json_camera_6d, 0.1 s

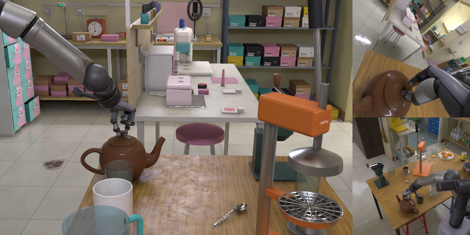R -155 41 1169, -1 95 31, 65 -23 72, 7, tips 13 26 104, 13 53 105, 6 38 53, -8 36 47. Camera 548, 1 -95 -31
{"arm": {"position": [-0.155, 0.041, 1.169], "rotation": [-0.759, -0.206, 0.617, 0.651, -0.229, 0.724], "gripper": 0.007, "thumb": [0.013, 0.026, 0.104], "index": [0.013, 0.053, 0.105], "middle": [0.006, 0.038, 0.053], "ring": [-0.008, 0.036, 0.047]}}

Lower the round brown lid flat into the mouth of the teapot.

{"arm": {"position": [-0.155, 0.041, 1.169], "rotation": [-0.760, -0.206, 0.617, 0.650, -0.228, 0.725], "gripper": 0.004, "thumb": [0.013, 0.026, 0.104], "index": [0.013, 0.053, 0.105], "middle": [0.006, 0.038, 0.053], "ring": [-0.008, 0.036, 0.047]}}
